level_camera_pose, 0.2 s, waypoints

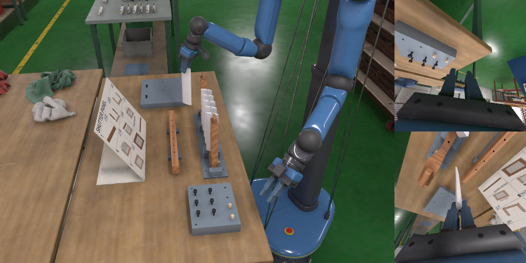R -70 692 1439, -29 94 18, -56 -2 -83, 11. L 214 840 793, -57 75 -35, 52 0 -85, 24. Base. Camera 982, -1 59 81, 100 2 0
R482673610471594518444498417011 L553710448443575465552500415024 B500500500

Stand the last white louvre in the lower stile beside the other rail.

R489675605469594515451498413000 L554710448
